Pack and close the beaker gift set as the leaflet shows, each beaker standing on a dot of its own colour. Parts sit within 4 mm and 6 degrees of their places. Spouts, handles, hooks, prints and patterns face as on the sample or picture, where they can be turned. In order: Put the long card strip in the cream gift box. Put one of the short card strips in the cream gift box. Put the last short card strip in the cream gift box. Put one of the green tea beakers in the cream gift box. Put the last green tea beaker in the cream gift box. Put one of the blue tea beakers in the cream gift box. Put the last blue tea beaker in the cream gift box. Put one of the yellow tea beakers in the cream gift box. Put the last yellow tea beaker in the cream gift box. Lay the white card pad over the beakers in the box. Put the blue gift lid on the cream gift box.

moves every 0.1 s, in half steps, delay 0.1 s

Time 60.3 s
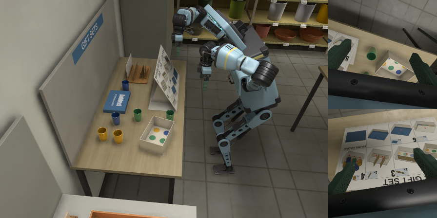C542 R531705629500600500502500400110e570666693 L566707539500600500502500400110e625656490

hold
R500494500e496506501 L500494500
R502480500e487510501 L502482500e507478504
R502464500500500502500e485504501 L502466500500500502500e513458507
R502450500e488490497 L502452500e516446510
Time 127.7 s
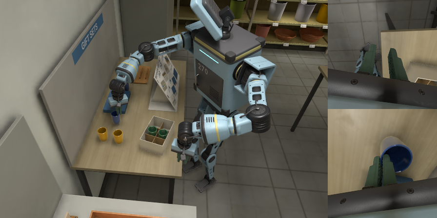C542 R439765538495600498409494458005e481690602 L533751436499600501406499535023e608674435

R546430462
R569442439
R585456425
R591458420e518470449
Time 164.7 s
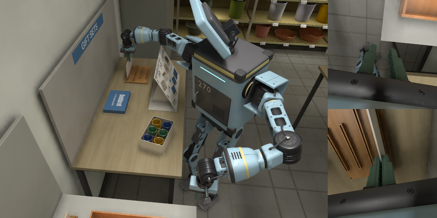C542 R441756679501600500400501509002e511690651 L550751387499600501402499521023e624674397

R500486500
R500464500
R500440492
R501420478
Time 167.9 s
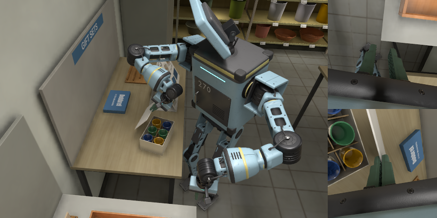C542 R495740512439576522428435525002e473672546 L550751387500600501402499521023e624674397

R562500425505502522500e585460360
R545498445504502516500e576460398
R531500465502502510500e553474437
R512500484e527486473
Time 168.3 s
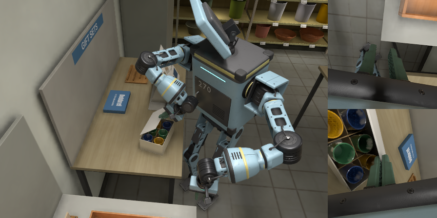C542 R506740500430567525438426524002e488665523 L551751387500600501402499521023e624675397

R502500496
hold
hold
R500512500e508494492
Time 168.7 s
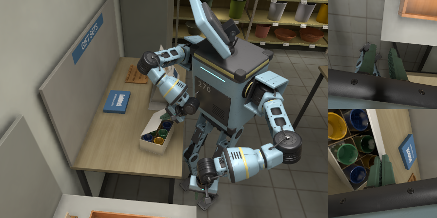C542 R506740499430567525438426524002e489665522 L550751387499600501402499521023e624674397

R500526500502500500500e518490484
R500532500e524488481
R500528500e522486483
R500524500e514498486
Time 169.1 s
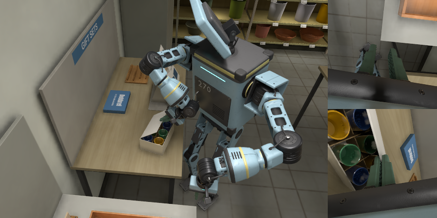C542 R506746499430566526438425523002e493662519 L550751387499600500402499521023e624674397

R500520500
hold
R500504500
hold
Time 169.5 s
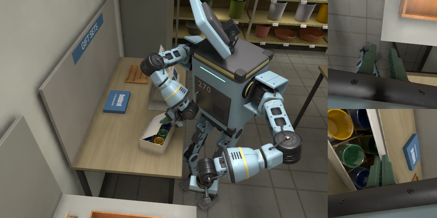C542 R506748499430567526438425523002e494663518 L550751387499600500402499521023e624674397

hold
R500500500500500500522
hold
hold
hold
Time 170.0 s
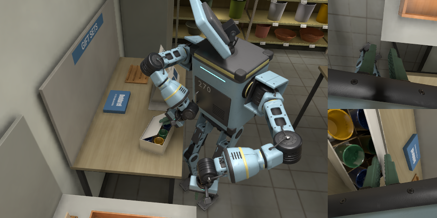C542 R506748499430567526438425523023e494663518 L550751387499600501402499521023e624674397

R502502500
R508514496
R516528492
R520534490
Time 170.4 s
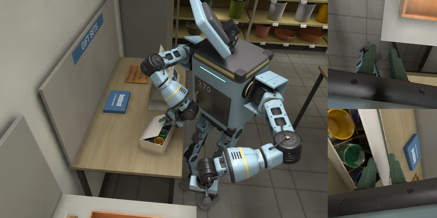C542 R507750499430567526438425523024e495666516 L550751387499600500402499521023e624674397

R520536492
R518536492
R518534494
R518522494
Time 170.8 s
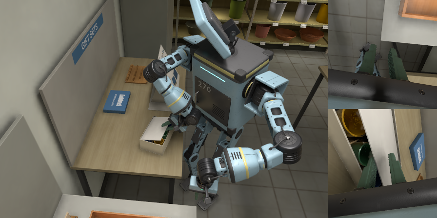C542 R511758497430566526438425523024e499673512 L550751387499600501402499521023e624674397

R516506494
R518488492498500496500
R518470492496500488500
R514452494491500472500
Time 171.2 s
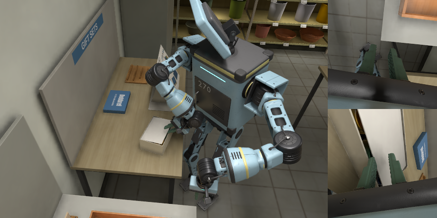C542 R515758496431568525436427524024e499672511 L550751387499600501402499521023e624674397

R510440496487500462500
R506444498487500464500
R506458498489500472500
R504478498494500484500
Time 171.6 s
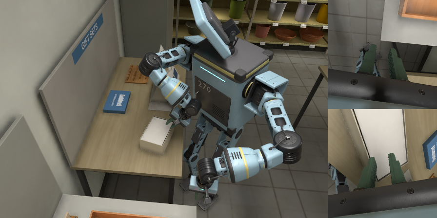C542 R517747495450585518420447529024e488663524 L550751387499600500402499521023e624674397

hold
hold
R500500500
hold
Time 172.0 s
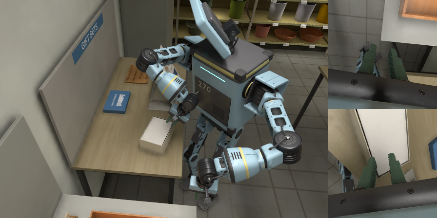C542 R517745495454587517418451530024e487662525 L550751387499600501402499521023e624674397

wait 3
R500500502
hold
R500500500
hold
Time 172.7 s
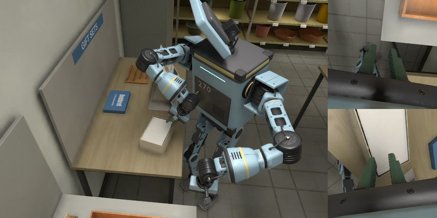C542 R517745495454587517418451530024e487662525 L550751387499600501402499521023e624674397

R500502488498500494500
R501502468494500484500
R499502442489500474500
R500504416487500464500
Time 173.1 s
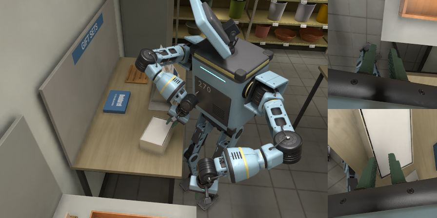C542 R517745488464592513413461532024e485664528 L550751387499600500402499521023e624674397

R500504396485500460500e488530510
R499502386485500460500e498534496
R497500386487500466500
R496502398489500476500
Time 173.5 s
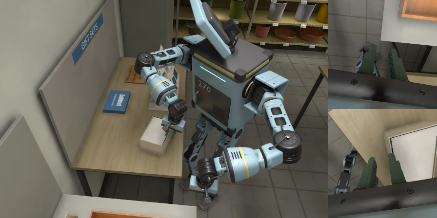C542 R517746465491600504407490534024e484671527 L550751387499600500402499521023e624674397

R498500418492500484500
R497500442494500490500
R499500466
R500502486
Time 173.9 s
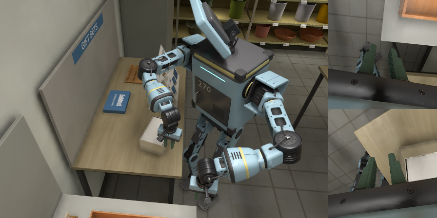C542 R516746452499600500406499535024e488675522 L550751387499600501402499521023e624674397

hold
R500500500
hold
B500499497
B500496489
